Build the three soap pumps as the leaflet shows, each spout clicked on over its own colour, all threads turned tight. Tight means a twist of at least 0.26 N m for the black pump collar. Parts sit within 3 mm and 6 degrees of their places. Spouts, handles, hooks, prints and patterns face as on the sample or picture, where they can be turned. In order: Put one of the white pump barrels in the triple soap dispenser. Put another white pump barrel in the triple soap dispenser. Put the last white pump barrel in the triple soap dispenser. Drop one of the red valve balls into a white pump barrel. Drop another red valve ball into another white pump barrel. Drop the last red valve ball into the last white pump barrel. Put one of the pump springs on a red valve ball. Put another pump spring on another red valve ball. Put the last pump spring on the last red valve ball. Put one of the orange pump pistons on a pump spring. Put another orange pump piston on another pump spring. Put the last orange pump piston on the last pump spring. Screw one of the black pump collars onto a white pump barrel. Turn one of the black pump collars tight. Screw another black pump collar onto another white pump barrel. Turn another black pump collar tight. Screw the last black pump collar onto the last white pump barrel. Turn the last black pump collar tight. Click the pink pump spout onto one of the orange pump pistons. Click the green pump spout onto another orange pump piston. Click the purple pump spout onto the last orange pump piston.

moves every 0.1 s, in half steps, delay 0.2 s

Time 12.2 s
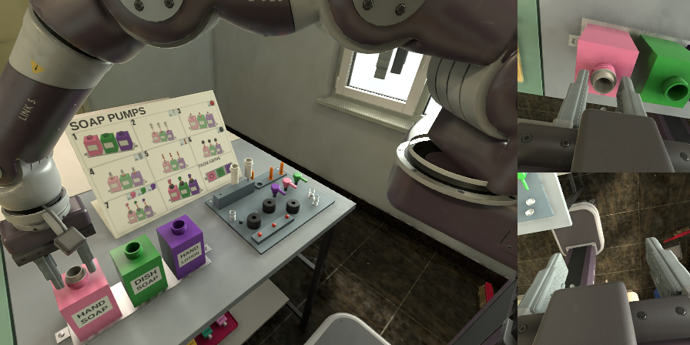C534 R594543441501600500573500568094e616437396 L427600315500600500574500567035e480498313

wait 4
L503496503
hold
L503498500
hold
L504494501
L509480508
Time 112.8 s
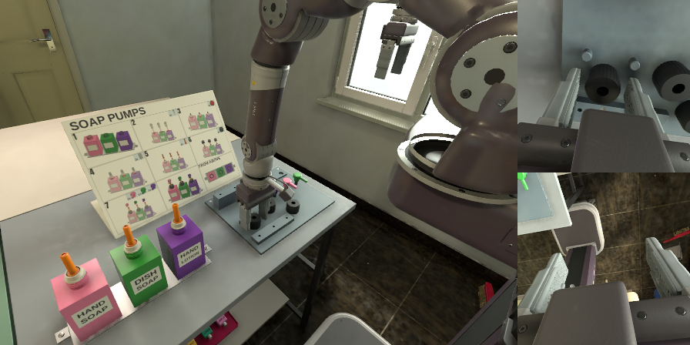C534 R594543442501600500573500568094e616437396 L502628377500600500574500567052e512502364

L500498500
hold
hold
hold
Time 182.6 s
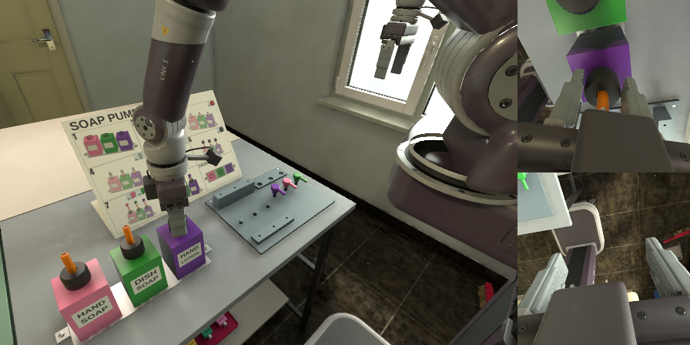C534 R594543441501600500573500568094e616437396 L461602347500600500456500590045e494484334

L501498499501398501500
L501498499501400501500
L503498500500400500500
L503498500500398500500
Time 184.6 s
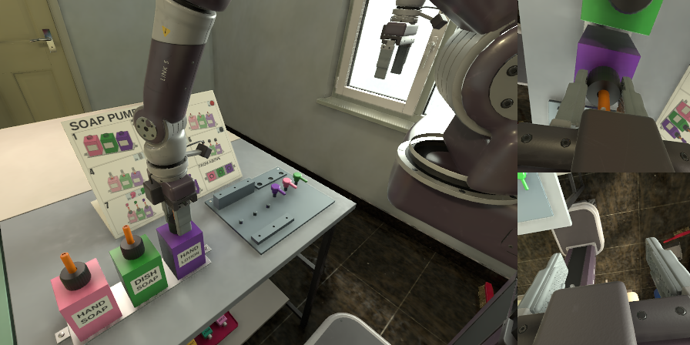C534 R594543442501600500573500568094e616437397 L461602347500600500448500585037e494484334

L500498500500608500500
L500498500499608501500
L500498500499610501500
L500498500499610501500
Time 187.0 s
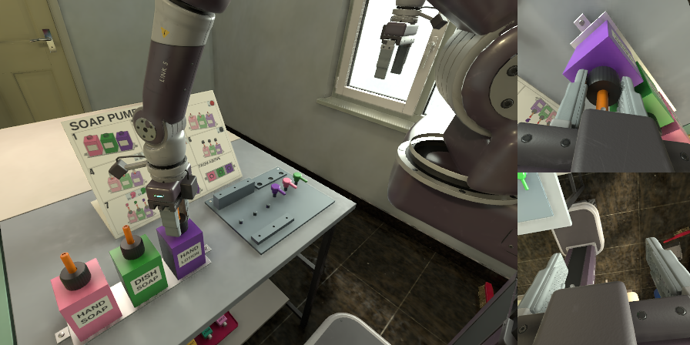C534 R594543441501600500573500568094e616437397 L461603347501600500486500401037e493484334

L503498500500390500500
L504498498500390500500
L504498498500392500500
L503498497500392500500
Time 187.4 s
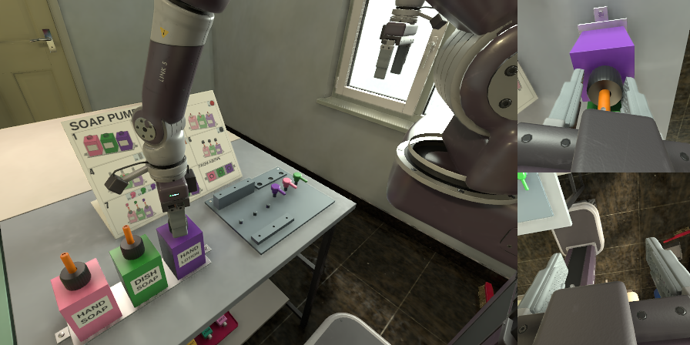C534 R594543442501600500573500568094e616437397 L461602347500600500550500414045e493484334

L501498499500390500500
L503500500500390500500
L503500500500392500500
L501498499500392500500
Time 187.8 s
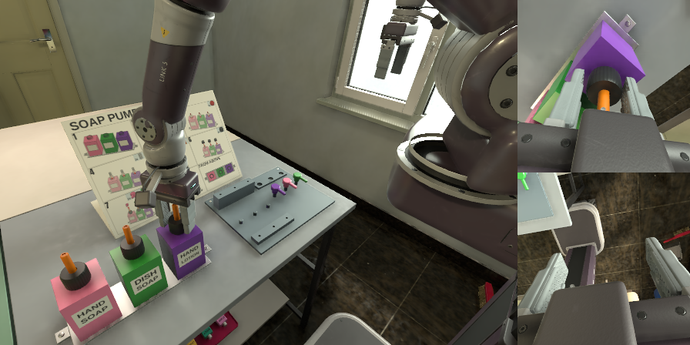C534 R594543441501600500573500568094e616437396 L461602347500600500598500479045e493484334

L501496499500392500500
L501498499500392500500
L503498500500390500500
L503498500500390500500
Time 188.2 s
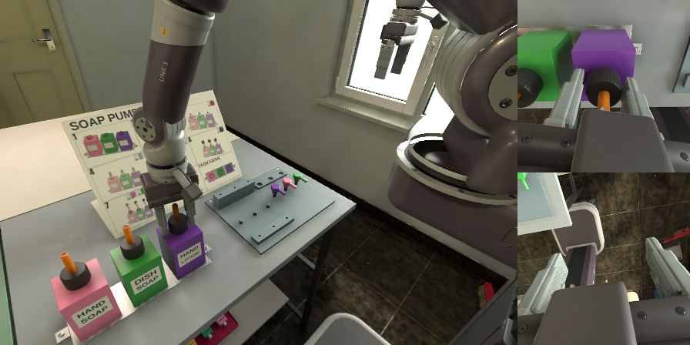C534 R594543441501600500573500568094e616437396 L461603347500600500575500566045e493484334

L503498500500392500500
L501498499500392500500
L501498499501392501500
L501498499501392501500
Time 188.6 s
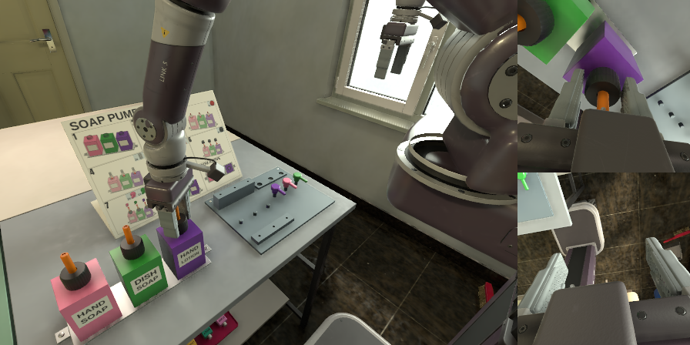C534 R594543441501600500573500568094e616437396 L461603347500600500500500600045e493484334

L503498500500390500500
L503498500500390500500
L501498499500392500500
L501498499500392500500
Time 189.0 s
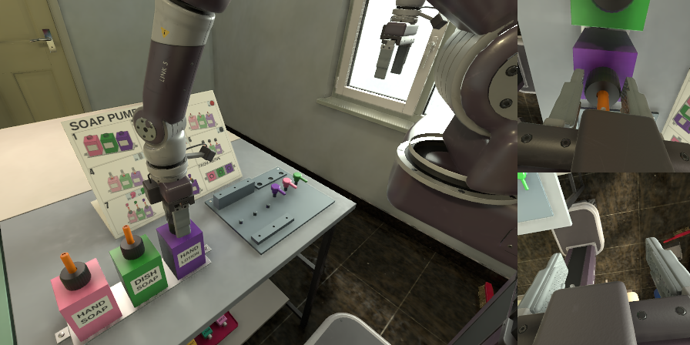C534 R594543441501600500573500568094e616437396 L461603347500600500426500567045e493484334

L501498499500392500500
L503498500501392501500
L501498501500390503500
L501498499500390500500
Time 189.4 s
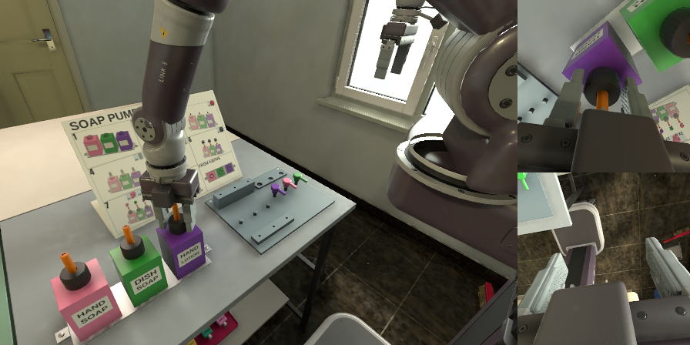C534 R594543441501600500573500568094e616437396 L461603347500600500400500491045e493484334

L501498499500392500500
L501498499500408500487
L503498500500484500500
L503498500500566500500
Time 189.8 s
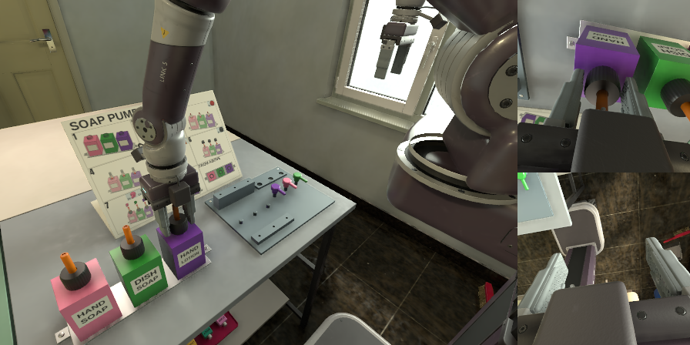C534 R594543441501600500573500568094e616437396 L461603347500600500431500427045e493484334

L501498499500602500500
L501498499500610500500
L501498499500610500495
L501498499500608500500
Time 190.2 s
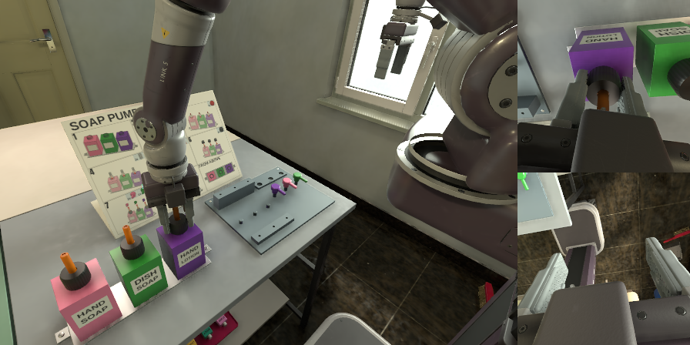C534 R594543442501600500573500568094e616437396 L461603347500600500403500476037e493484334

L501498499500608500500
L499498499500608500500
L499498499500610500500
L499498499500610500500
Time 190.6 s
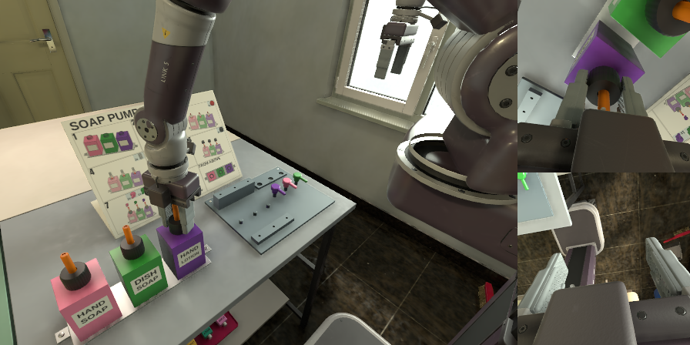C534 R594543442501600500573500568094e616437396 L461603347500600500412500547037e493484334

L499498499500608500500
L499498499499608501500
L499498499499608501500
L499498499500608500500
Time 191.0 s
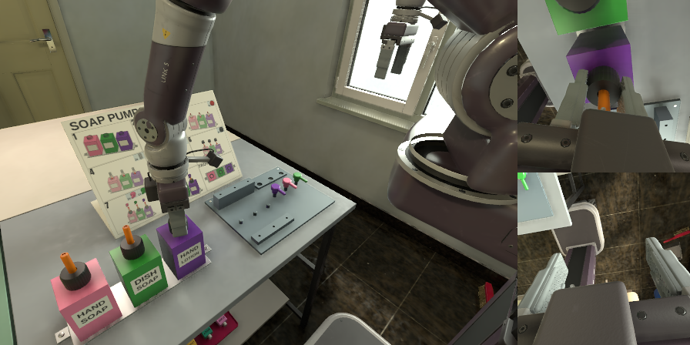C534 R594543442501600500573500568094e616437397 L462603347500600500486500599037e493484334

L499498499499608501500
L497498500499608501500
L499498501499610501500
L499498501499610501500
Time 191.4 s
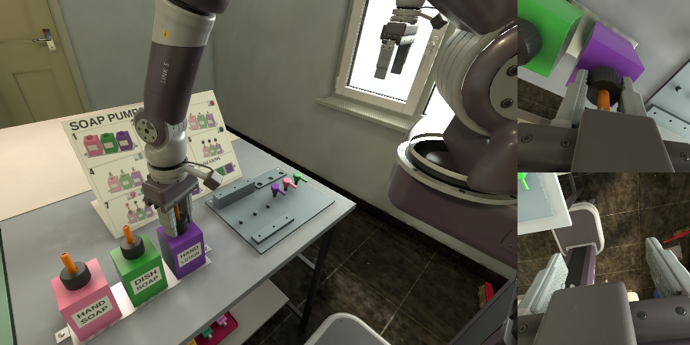C534 R594543441501600500573500568094e616437397 L461603347500600500556500583037e493484334

L499498501499608501500
L499498501499608501500
L499498501500608500500
L500498500500610500500
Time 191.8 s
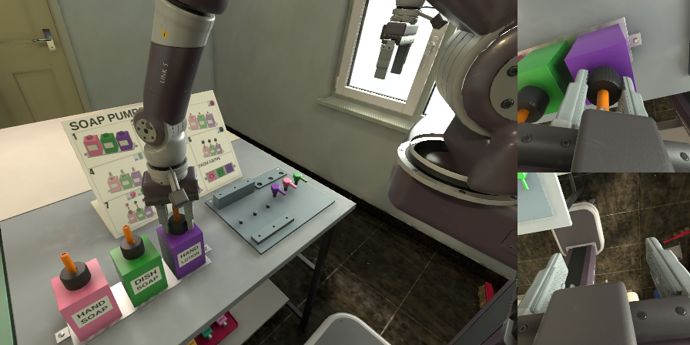C534 R594543441501600500573500568094e616437397 L461603347500600500600500504037e493485334

L500498500500610500500
L500498500500608500500
L500498500501610501500
L499498499500612500500
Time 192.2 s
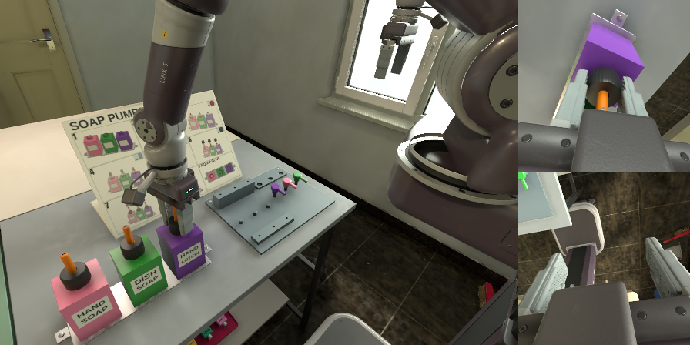C534 R594543442501600500573500568094e616437397 L461603347500600500571500429038e493485334

L499500499500610500500
L500498500500602500500
L503498500500566500500
hold
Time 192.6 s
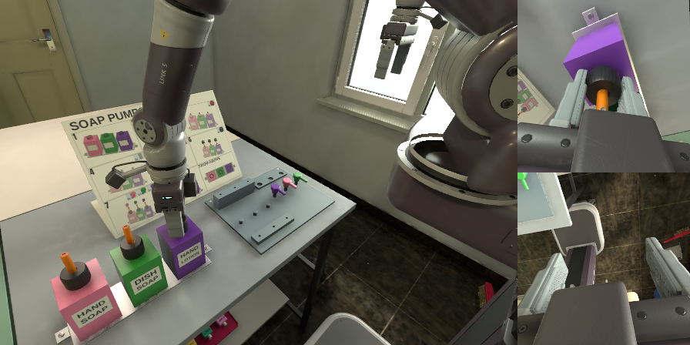C534 R594543441501600500573500568094e616437397 L461603347500600500498500400038e493485334

hold
hold
L503498500
L503498500500494500510
L503498500500456500508
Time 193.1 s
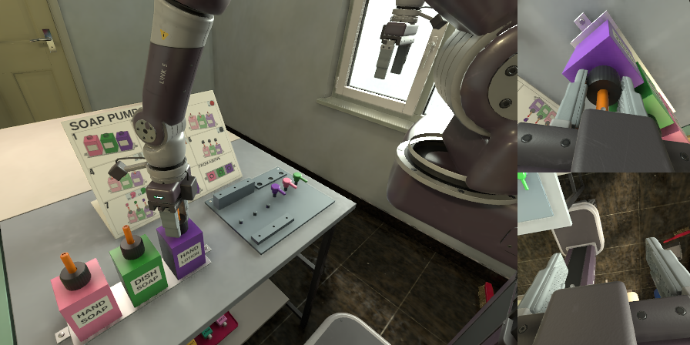C534 R594543441501600500573500568094e616437396 L461603347500600500487500401037e493485334

L503498500500416500500
L501498499500398500500
L501498499500394500500
L501498499500394500500
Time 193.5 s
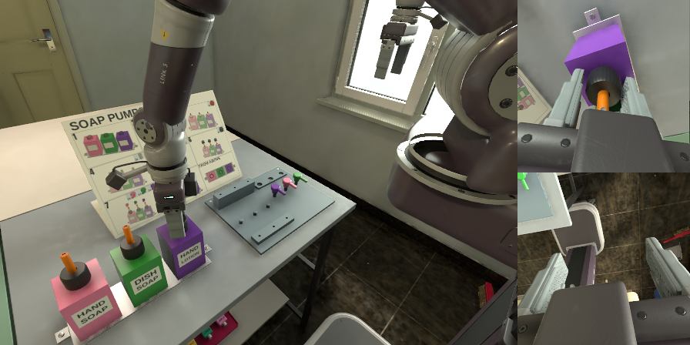C534 R594543442501600500573500568094e616437396 L461603347500600500539500408045e493485334

L503498500500402500500
L503498500499440501500
L501498499499480501500
hold
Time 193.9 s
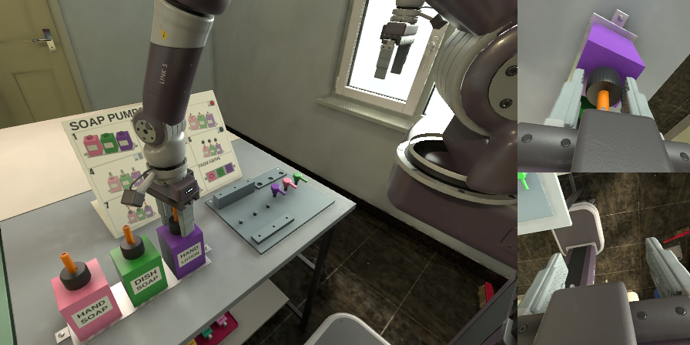C534 R594543441501600500573500568094e616437396 L461603347500600500588500452045e493485334

hold
L503498500500502500487
hold
L500498500
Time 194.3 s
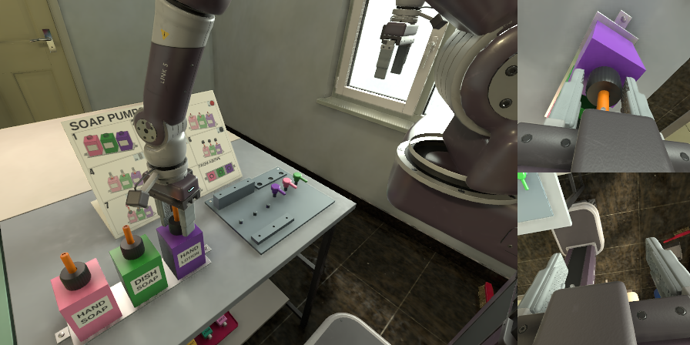C534 R594543441501600500573500568094e616437396 L461603347500600500588500453037e493485334

hold
L500498500501502501491
L500498500501520501500
L500498500500536500500
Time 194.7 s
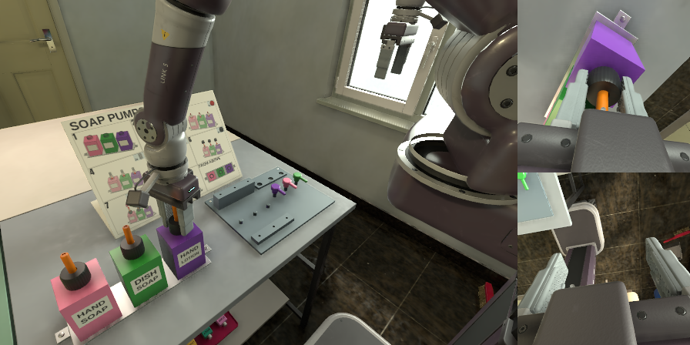C534 R594543441501600500573500568094e616437397 L461603347500600500588500453037e493485334

L500498500500526500500
hold
L500498500500508500500
hold
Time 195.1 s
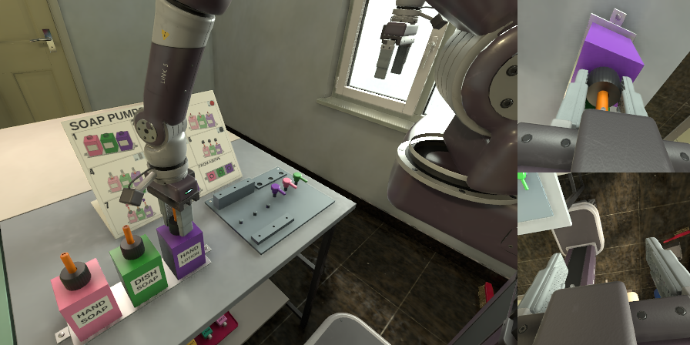C534 R594543442501600500573500568094e616437397 L461603347500600500581500441037e493485334

L500498500500506500510
hold
hold
hold
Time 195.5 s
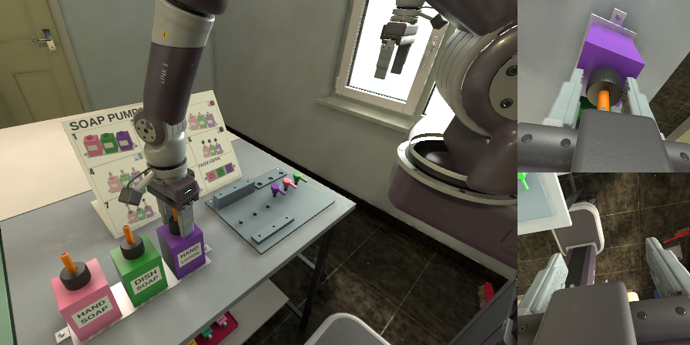C534 R594543442501600500573500568094e616437397 L461603347500600500580500440047e493485334

hold
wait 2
L504498498
hold
L503498500
